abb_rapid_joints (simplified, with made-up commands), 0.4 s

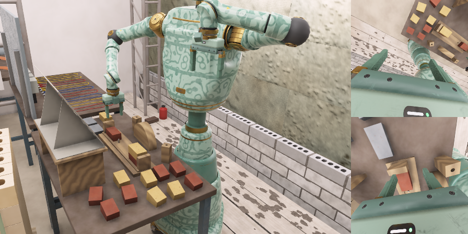R joints 41 73 -85 114 73 -67 -5, 278 -362 123, 1 1 -100, -96 26 0, 68. L joints 117 65 -92 130 153 -122 108, 316 263 504, 0 0 -100, 0 -100 0, 110. Torso joints 472. Base. Camera 1200 895 800, -69 -60 -41, -67 75 2
T_ROB_R: MoveAbsJ [40.6,72.7,-84.8,113.9,72.5,-67.0,-5.1], v10, fine, tool0;
T_ROB_R: g_MoveTo 67.9;
T_ROB_L: MoveAbsJ [117.4,65.3,-92.4,130.3,153.1,-121.8,108.4], v10, fine, tool0;
T_ROB_L: g_MoveTo 110.0;
Set_torso [472.5];
Set_base [0.0,0.0,0.0];

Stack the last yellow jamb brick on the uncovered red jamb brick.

T_ROB_R: MoveAbsJ [34.5,80.9,-86.2,104.4,73.7,-48.8,-25.6], v300, fine, tool0;
Set_base [0.1,0.0,0.0];
